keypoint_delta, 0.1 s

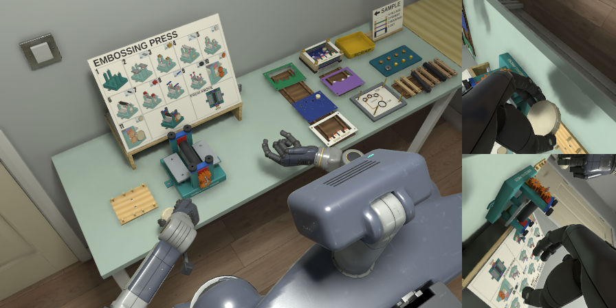R 134 974 764, -55 -1 83, -83 9 -55, 47, tips 15 15 124, 24 78 126, 7 78 125, -10 40 66, -21 39 59. L -171 1049 538, -65 64 42, -73 -38 -56, 47, tips 15 -14 124, 24 -76 125, 6 -77 125, -10 -42 56, -22 -42 51. Base. Camera 1124, 0 81 59, 100 0 0

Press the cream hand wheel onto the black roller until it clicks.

R500500500496500497504500502t500500500i500501500m500500500r500500499l500500500 L547517499505457552484452531t502473495i498514498m500514497r500500500l500500500 B500500500
